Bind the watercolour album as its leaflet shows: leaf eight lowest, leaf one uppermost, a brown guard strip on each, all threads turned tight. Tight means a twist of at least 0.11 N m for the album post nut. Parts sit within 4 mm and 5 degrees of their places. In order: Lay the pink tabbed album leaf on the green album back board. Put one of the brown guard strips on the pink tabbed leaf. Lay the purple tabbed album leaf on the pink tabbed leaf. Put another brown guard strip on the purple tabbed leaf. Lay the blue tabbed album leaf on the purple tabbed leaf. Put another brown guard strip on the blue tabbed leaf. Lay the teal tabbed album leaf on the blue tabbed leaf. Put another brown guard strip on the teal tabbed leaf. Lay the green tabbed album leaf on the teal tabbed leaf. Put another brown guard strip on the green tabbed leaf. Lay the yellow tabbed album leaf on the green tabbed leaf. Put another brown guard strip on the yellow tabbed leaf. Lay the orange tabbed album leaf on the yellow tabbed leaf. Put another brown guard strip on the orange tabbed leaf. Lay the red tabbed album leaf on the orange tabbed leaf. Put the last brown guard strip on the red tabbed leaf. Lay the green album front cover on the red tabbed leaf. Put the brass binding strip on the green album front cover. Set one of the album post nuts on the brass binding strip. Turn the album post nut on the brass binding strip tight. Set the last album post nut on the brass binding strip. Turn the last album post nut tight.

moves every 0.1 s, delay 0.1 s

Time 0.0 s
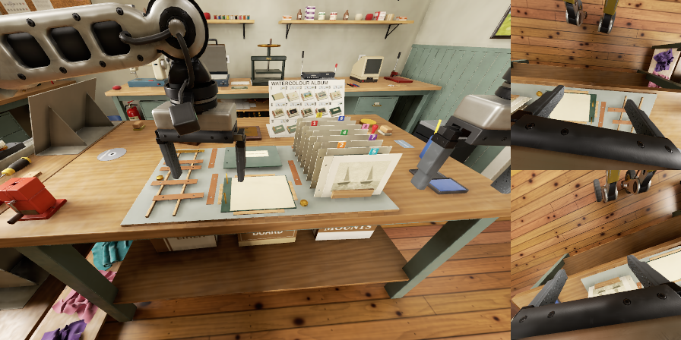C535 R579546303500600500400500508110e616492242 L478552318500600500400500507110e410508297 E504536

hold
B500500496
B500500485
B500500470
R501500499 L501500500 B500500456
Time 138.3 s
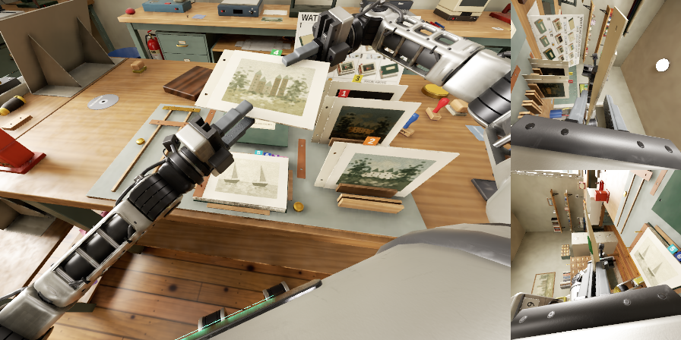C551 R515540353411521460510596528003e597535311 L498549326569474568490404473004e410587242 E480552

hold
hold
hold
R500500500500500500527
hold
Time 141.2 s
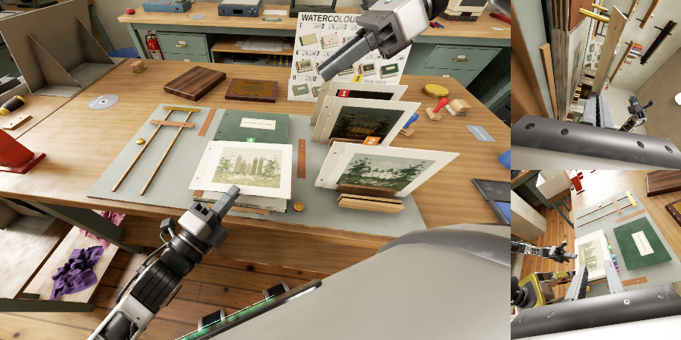C551 R530537336428569503516512598030e618526287 L490588307555496583494400500003e418594202 E480552

R501499494510499498500
R501499495507499499500
R500500496504499499500
hold
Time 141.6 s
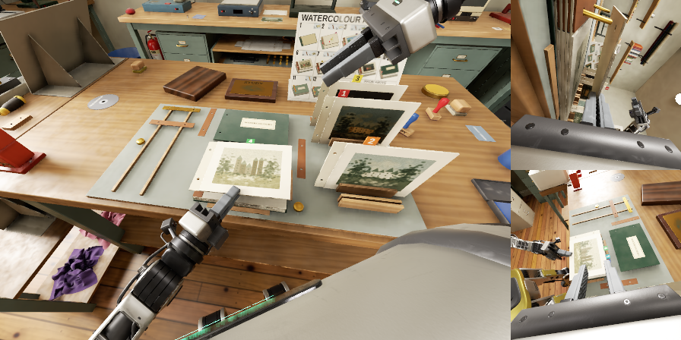C551 R530537333430571510514501599030e619525284 L490588307555497583494400500003e418594202 E480552

hold
R500500500500500500500
R500500500
L499501500
L499502501
L499503502
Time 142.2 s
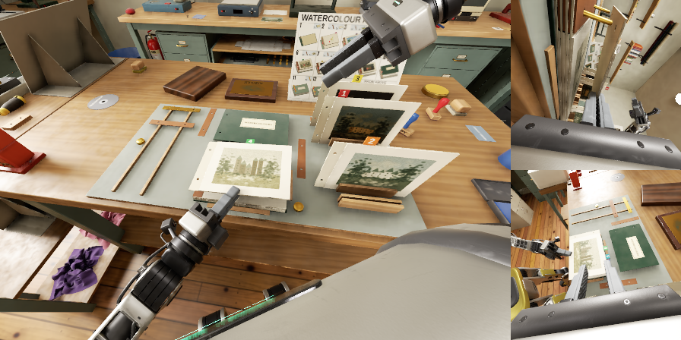C551 R530537333430571510514500599030e619525284 L489588307555497583494400500003e418594202 E480552

L499503503500499499500
L500504502
L500504500500500500500
L500503500
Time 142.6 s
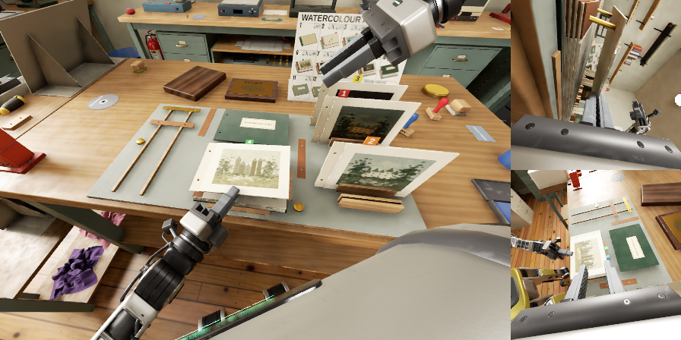C551 R530537333430571510514500599030e619525284 L489590308555497584493400501003e419595202 E480552

hold
hold
hold
L500504500
L500509500
